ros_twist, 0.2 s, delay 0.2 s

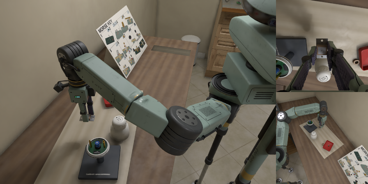R 743 48 125, 0 0 -100, -1 -100 0, 24. Base. Camera 553 578 664, 0 -77 -63, -100 0 0

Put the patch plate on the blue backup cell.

twist: {linear: {x: -0.087, y: 0.177, z: 0.053}, angular: {x: 0.00, y: 0.00, z: 0.00}}
gripper: {position: 0.016}
cmd_vel: {linear: {x: 0.000, y: 0.000}, angular: {z: 0.00}}
